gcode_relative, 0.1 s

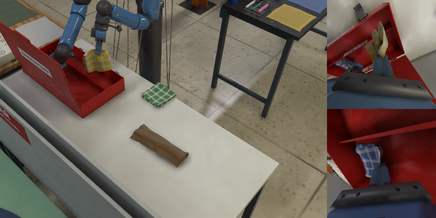R 551 -112 35, 5 -58 -81, 0 81 -58, 3. L 439 178 247, 32 2 -95, 60 77 22, 3. Base. Camera 1274 1345 1305, -52 -45 -72, -67 74 3

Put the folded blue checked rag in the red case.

T1 G91 G1 X0.2 Y2.0 Z-1.5 A0.0 B0.0 C0.0 S0.0
T2 G91 G1 X0.0 Y0.0 Z0.0 A0.0 B0.0 C0.0 S0.0
